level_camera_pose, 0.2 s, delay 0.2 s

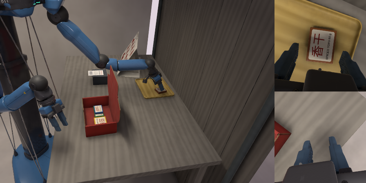R -305 689 694, 38 90 -20, -46 -1 -89, 34. L 228 788 1272, 43 88 21, 43 0 -90, 80. Base. Camera 843, 4 56 83, 100 -8 0
R424672423538590480454499411034 L557697568543588521543500410080 B500500500

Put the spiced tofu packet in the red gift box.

R424672424 L558699568542588521544500410080
